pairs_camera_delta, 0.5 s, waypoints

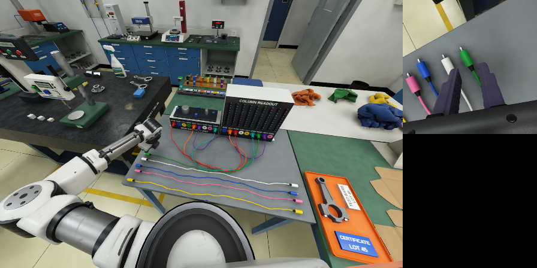R -291 79 741, -38 48 79, 43 -66 61, 24. Base. Camera 675, 0 -67 -74

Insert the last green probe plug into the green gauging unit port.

position x=-21 y=+28 z=+39 rotation rx=-0.1 ry=-10.8 rz=-11.2
